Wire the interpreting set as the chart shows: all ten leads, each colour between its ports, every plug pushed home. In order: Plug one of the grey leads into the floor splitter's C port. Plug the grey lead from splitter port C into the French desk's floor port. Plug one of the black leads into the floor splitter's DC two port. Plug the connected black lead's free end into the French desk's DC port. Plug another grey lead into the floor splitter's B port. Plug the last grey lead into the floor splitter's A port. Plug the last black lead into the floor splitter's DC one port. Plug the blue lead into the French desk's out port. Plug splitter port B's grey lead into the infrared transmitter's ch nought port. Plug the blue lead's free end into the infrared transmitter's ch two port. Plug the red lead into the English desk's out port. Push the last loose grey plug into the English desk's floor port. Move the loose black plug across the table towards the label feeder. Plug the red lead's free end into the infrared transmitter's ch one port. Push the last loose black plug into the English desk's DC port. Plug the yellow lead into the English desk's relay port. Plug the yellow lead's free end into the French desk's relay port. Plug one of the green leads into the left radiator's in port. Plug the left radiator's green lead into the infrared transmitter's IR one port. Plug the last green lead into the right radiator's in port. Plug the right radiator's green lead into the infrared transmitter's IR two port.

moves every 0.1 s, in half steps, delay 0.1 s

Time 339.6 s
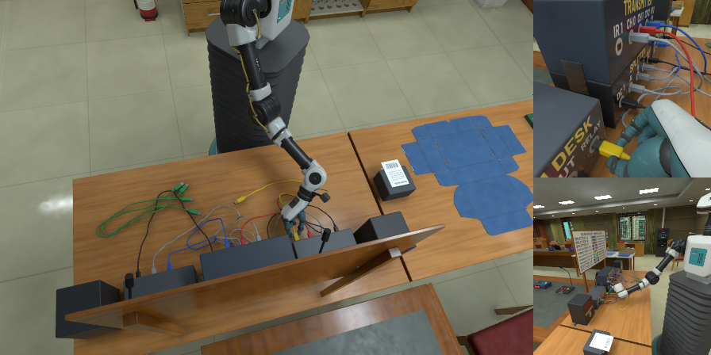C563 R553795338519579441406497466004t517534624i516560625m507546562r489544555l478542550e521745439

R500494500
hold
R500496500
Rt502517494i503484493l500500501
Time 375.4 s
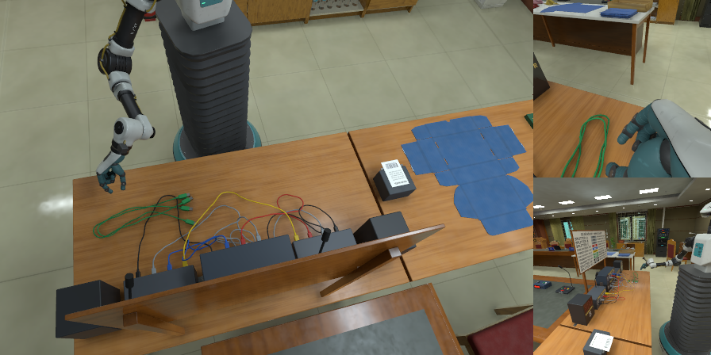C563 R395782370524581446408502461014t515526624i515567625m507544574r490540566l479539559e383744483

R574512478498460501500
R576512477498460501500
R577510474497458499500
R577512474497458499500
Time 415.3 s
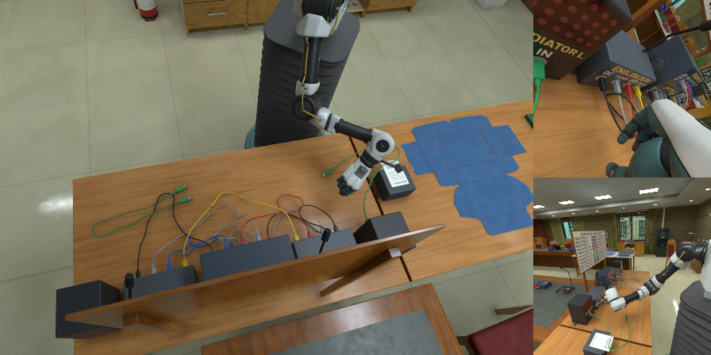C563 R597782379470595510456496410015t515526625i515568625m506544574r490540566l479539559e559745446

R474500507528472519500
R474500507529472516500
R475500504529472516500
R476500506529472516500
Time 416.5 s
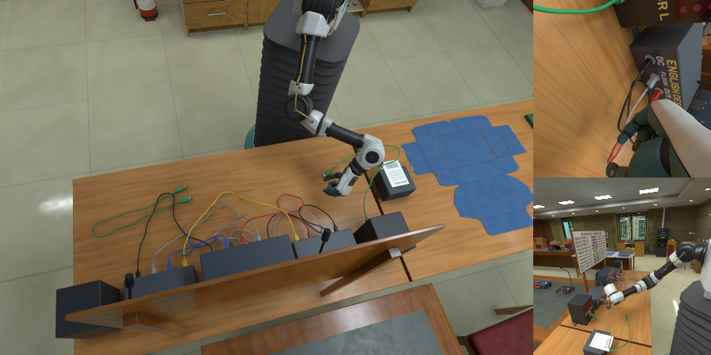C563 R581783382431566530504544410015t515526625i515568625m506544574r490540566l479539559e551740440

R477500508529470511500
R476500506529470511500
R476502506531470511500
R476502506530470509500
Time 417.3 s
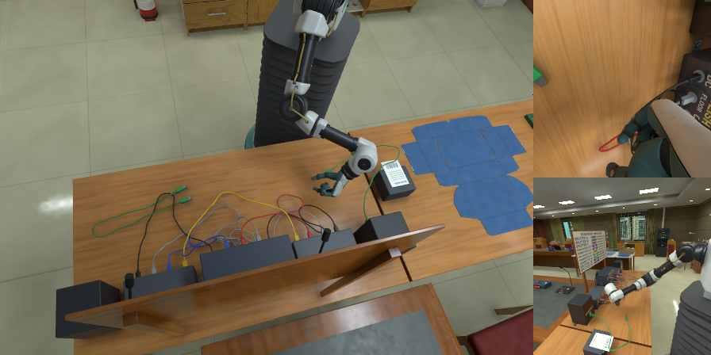C563 R571784384413545519527578444015t515526625i515568625m506544574r490540566l479539559e546737438

R477500508529470507500
R476500506531470506500
R478500505531470506500
R478500505531468506500
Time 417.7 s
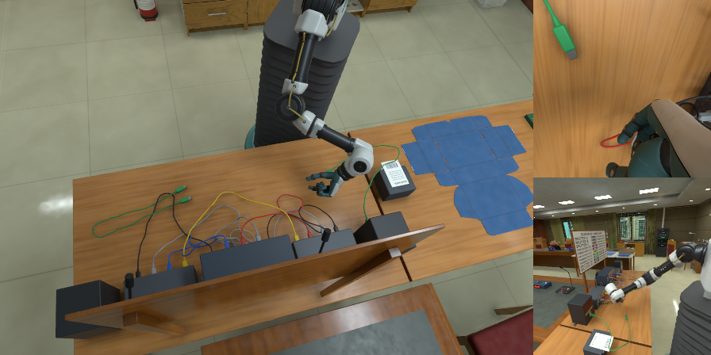C563 R567784384408538511532587464015t515526625i515568625m506544574r490540566l479539559e543736437

R479500507530468504500
R483500507523478504500
hold
R499496503503498501500
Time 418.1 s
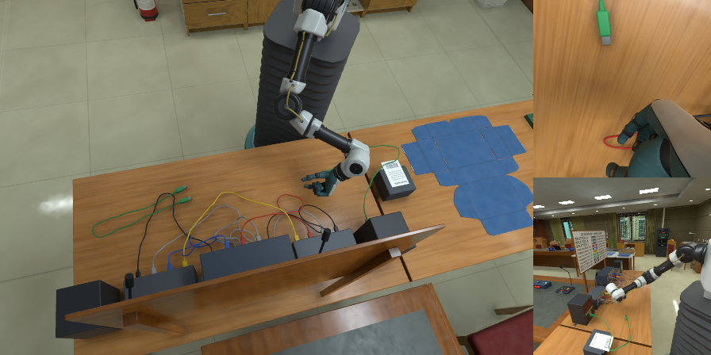C563 R563785385406535502534592482015t515526625i515568625m506544574r490540566l479539559e541735437

hold
R501496502
R498498501503496501500
R490498503513486502500
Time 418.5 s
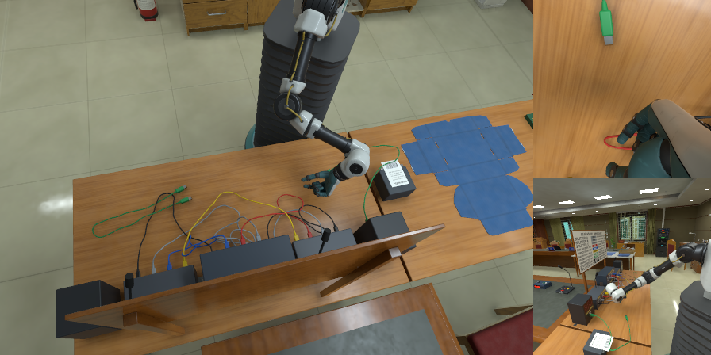C563 R563785385406535502534592483015t515526625i515568625m506544574r490540566l479539559e541735437

R482498505524476503500
R479498507529472503500
R479500507531470503500
R479500507530470502500
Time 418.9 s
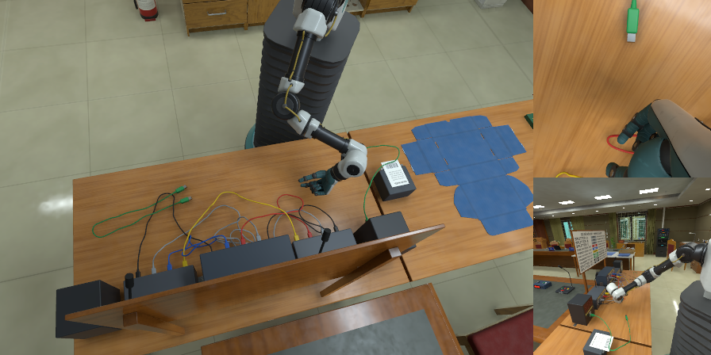C563 R560785385406534492534594505015t515526625i515568625m506544574r490540566l479539559e539733436

R479498507531468503500
R479498507530468502500
R479498507532470501500
R479498507531470499500
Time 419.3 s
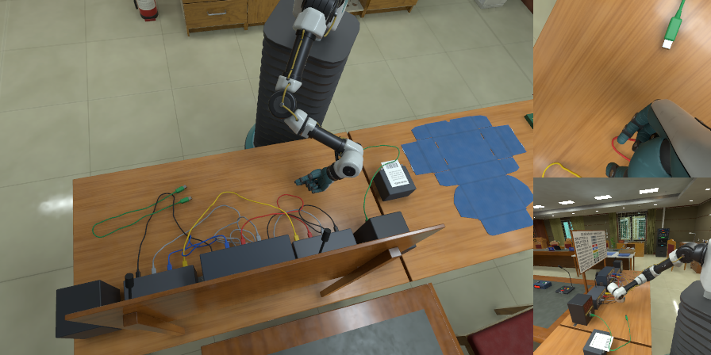C563 R555785385409536478528590534015t515526625i515568625m506544574r490540566l479539559e535731435

R481496506531470499500
R481496506531470499500
R481496506531470499500
R481498506531470499500
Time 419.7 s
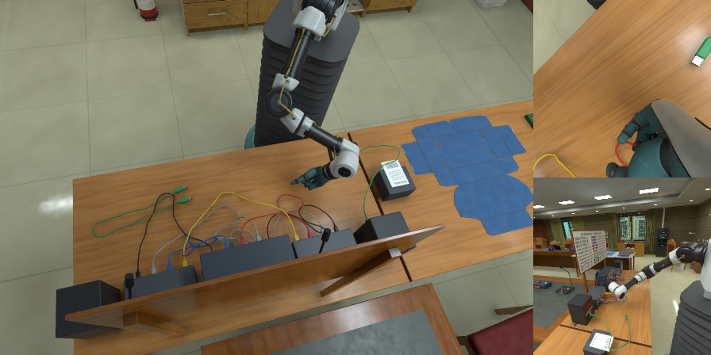C563 R552786386414542470521582554015t515526625i515568625m506544574r490540566l479539559e531727433

R481498506531470499500
R481496506533472498500
R481496506532470496500
R481496506532472496500
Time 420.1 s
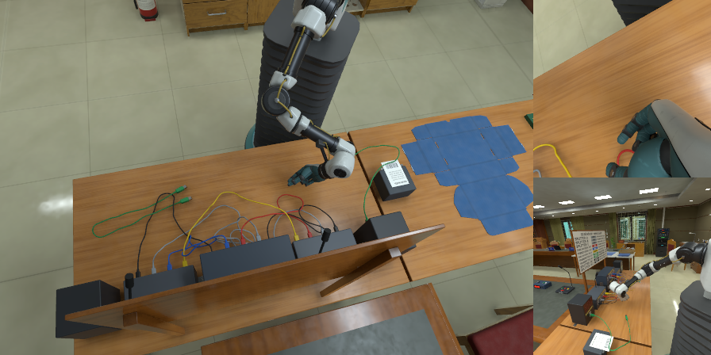C563 R548786386423551462508566574015t515526625i515568625m506544574r490540566l479539559e528722431

R481496506532472496500
R483496507534472495500
R483496507533472493500
R483496507533472493500
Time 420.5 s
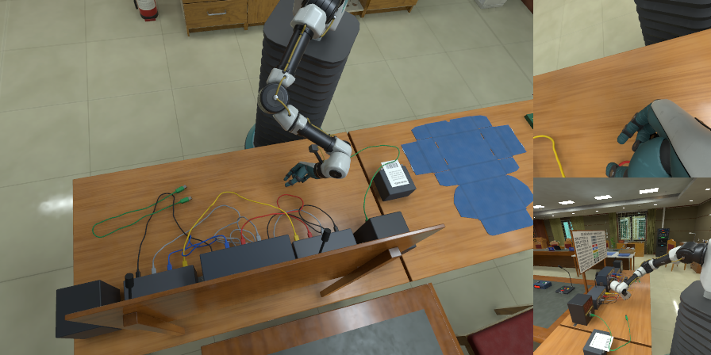C563 R545787387431561461496551586015t515526625i515568625m506544574r490540566l479539559e525717429

R481494508533472493500
R481496508533472493500
R483494507532472492500
R483496507532472492500
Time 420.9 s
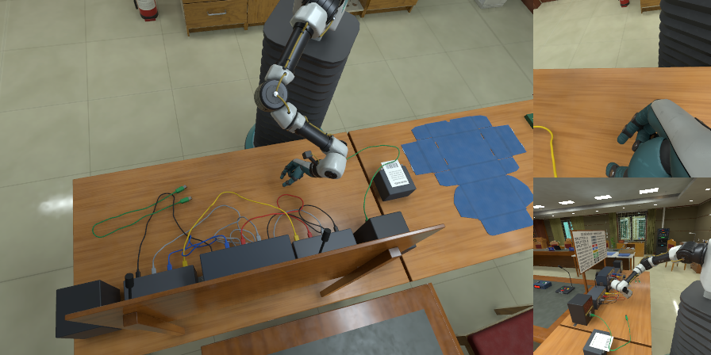C563 R542787388441572463481532593015t515526625i515568625m506544574r490540566l479539559e524710427

R483494507534472491500
R484496509535474492500
R485494506532474492500
R486496508532476492500
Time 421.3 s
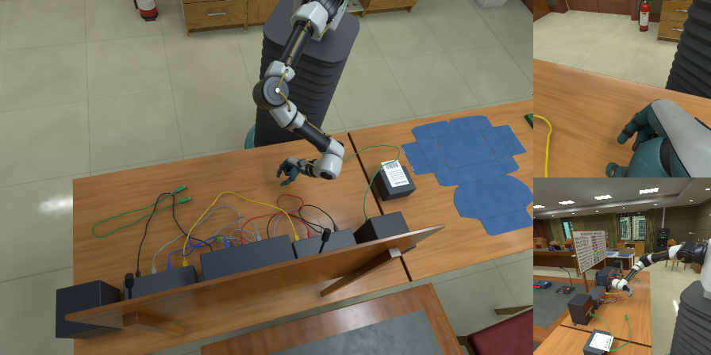C563 R539787390453583471464512593015t515526625i515568625m506544574r490540566l479539559e523704424

R487494505528478494500
R489496506522482495500
R493496504514488497500
hold
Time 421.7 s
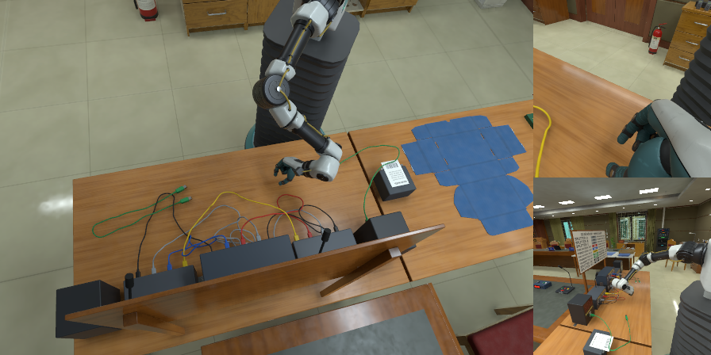C563 R537788390458588478455501589015t515526625i515568625m506544574r490540566l479539559e523702423

hold
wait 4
R502496504
hold
hold
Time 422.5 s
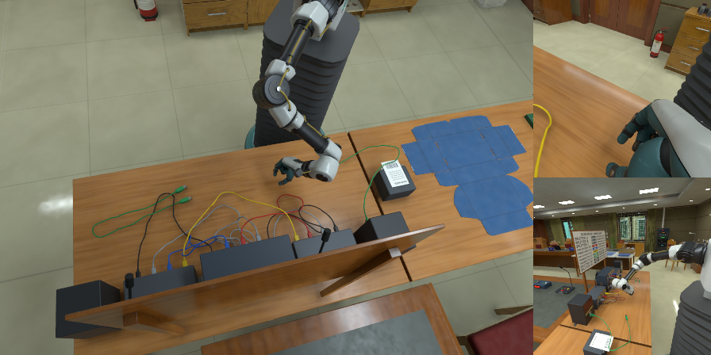C563 R537788391458588478454500589015t515526625i515568625m506544574r490540566l479539559e523702424

hold
B501502501
B505509508
B510522520
B516537533
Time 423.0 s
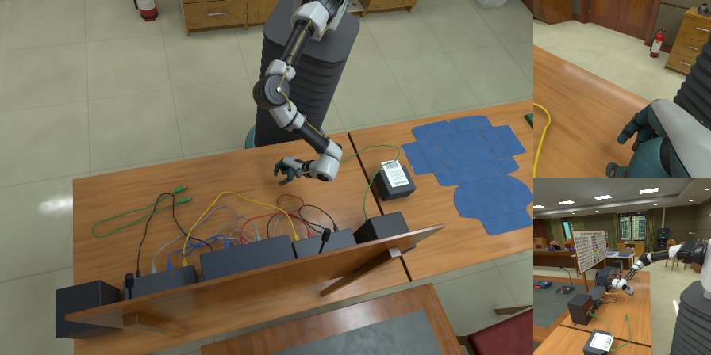C563 R541788391459589478453500588015t515526625i515568625m506544574r490540566l479539559e529702425

B521548542
B524555547
B525556548
B523553546
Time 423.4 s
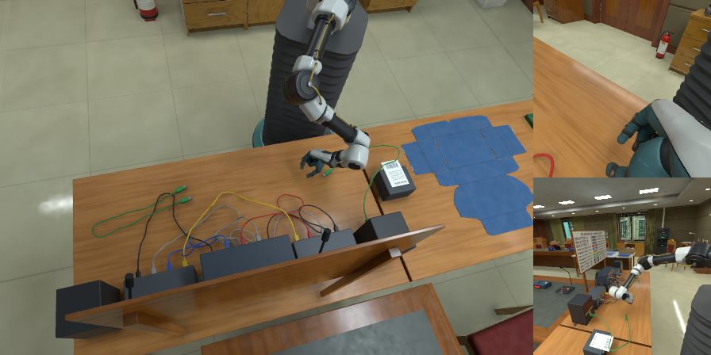C563 R580787406462588472441500581015t515526625i515568625m506544574r490540566l479539559e560702436

B519543539
B514532529
B508517516
hold
